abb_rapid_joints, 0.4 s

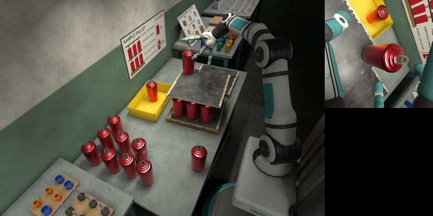R joints 56 31 69 44 68 10, 581 -476 448, 68 15 -72, 21 -98 0, 135, tips 0 -76 146, 112 -36 130, 45 62 147, -43 60 147, -112 -36 130. Torso joints 590. Base. Camera 209 583 1040, 38 -62 -69, -89 -46 -8
MoveAbsJ [55.6,30.9,68.9,44.2,67.6,9.5], vmax, fine, tool0;
g_MoveTo 135.4;
Set_thumb [0.0,-75.9,146.3];
Set_index [111.7,-36.3,130.0];
Set_middle [45.3,62.3,146.6];
Set_ring [-43.3,60.3,146.7];
Set_little [-112.0,-36.4,129.8];
Set_torso [590.2];
Set_base [0.0,0.0,0.0];

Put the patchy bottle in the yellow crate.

MoveAbsJ [49.8,21.3,86.7,45.1,61.2,5.0], vmax, fine, tool0;
g_MoveTo 155.6;
Set_thumb [0.0,-86.0,146.4];
Set_index [112.9,-36.7,129.5];
Set_middle [51.4,69.9,146.6];
Set_ring [-50.3,69.3,146.7];
Set_little [-112.5,-36.6,129.0];
Set_base [-0.2,-0.2,0.0];
